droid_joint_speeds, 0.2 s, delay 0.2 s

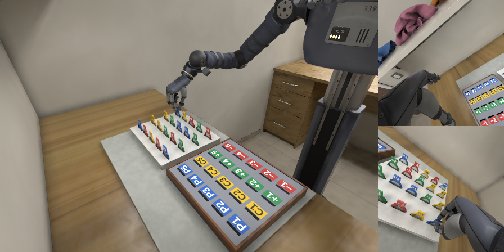R joints -9 44 11 110 34 -64 18, 473 -441 931, 6 0 -100, 98 -18 6, 1, tips 15 34 124, 16 57 126, 6 44 74, -10 40 66, -21 39 60. L joints 102 25 -66 90 67 -102 58, 580 82 1329, 0 0 -100, -100 0 0, 96, tips 15 12 123, 21 -106 124, 4 -106 125, -13 -107 122, -28 -104 102. Torso joints 800. Base. Camera 917 211 1325, -52 -67 -53, -78 63 -3

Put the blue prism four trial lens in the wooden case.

[0.01, 0.00, 0.00, -0.01, 0.00, 0.01, -0.01, 1.00, -0.002, 0.010, 0.000, 0.000, 0.000, 0.000, 0.000, 0.000, 0.000, 0.000, 0.000, 0.000, 0.000, 0.000, 0.000, 0.00, 0.00, 0.00, 0.00, 0.00, 0.00, 0.00, 0.00, 0.000, 0.000, 0.000, 0.000, 0.000, 0.000, 0.000, 0.000, 0.000, 0.000, 0.000, 0.000, 0.000, 0.000, 0.000, 0.000, 0.000, 0.000, 0.00]
